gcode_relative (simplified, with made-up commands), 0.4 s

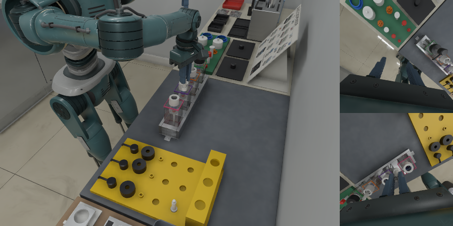R 394 4 227, 0 -1 -100, -35 -94 1, 12. L 239 419 316, 1 1 -100, 47 -89 0, 56. Base. Camera 629 -689 740, -28 68 -68, 92 39 0

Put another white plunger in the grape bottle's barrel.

T1 G91 G1 X-21.9 Y56.5 Z0.9 A0.0 B0.0 C0.0 S8.5
